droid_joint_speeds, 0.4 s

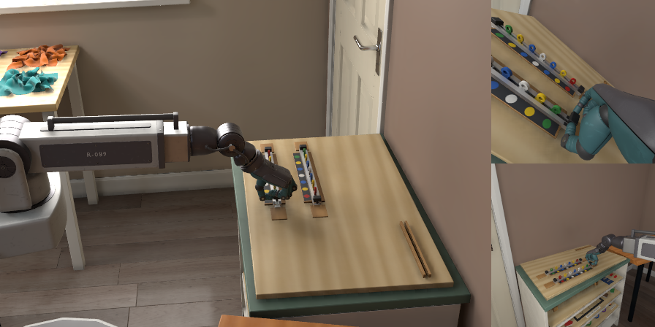R joints 9 87 40 -2 -49 6, 678 -93 817, 3 1 -100, 97 -24 2, 4, tips 17 31 104, 18 63 105, 7 35 84, -9 31 76, -18 32 68. Torso joints 543. Base. Camera 204 -1514 1793, 23 84 -50, 96 -28 -3

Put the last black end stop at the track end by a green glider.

[0.01, -0.05, 0.009, 0.05, 0.01, -0.07, 0.98, -0.001, -0.004, 0.002, 0.000, 0.000, 0.000, 0.000, 0.000, 0.000, 0.000, 0.000, 0.000, 0.000, 0.000, 0.000, 0.000, 0.000, 0.000, 0.000]
